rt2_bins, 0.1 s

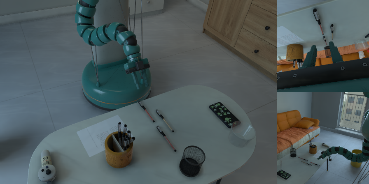R 583 -122 125, 68 0 -73, 0 100 0, 34. Camera 1279 -555 837, -63 37 -68, 47 88 5

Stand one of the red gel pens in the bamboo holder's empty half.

0 128 128 120 128 128 128 176
